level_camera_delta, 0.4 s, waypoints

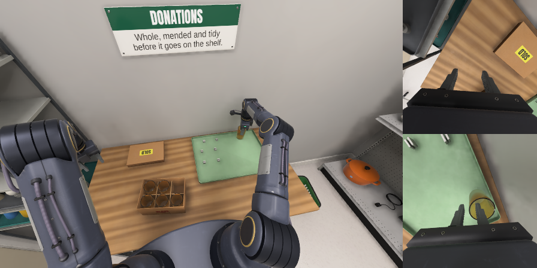R 270 713 676, 1 100 2, 22 -2 98, 26. L -505 607 364, 0 100 0, 74 0 68, 57. Base. Head -15 47. Camera 799, 0 74 68, 100 0 0

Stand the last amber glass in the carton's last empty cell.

R500500500500500500474 L500500500 B500500500
